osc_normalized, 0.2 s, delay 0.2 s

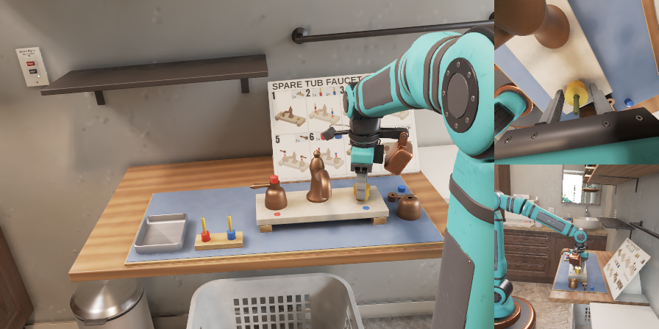R 571 -63 838, 1 0 -100, 90 -44 0, 48. Camera -289 292 1364, 90 -8 -44, -14 -99 -9

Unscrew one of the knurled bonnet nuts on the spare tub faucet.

[0.001, 0.000, 0.002, 0.011, -0.004, -0.436, 0.12]
